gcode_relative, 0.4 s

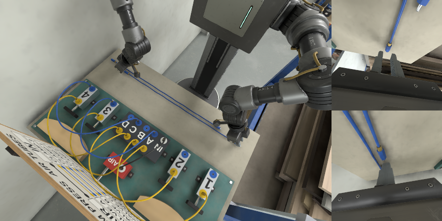R 498 -361 23, 1 -53 -85, 100 2 0, 0. L 479 367 40, -1 54 -84, -100 -2 0, 21. Base. Camera 865 160 768, -37 -20 -91, -59 80 7

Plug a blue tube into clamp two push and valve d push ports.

T1 G91 G1 X0.1 Y0.2 Z-4.2 A0.2 B-0.1 C0.1 S19.8
T2 G91 G1 X0.6 Y-1.9 Z-5.6
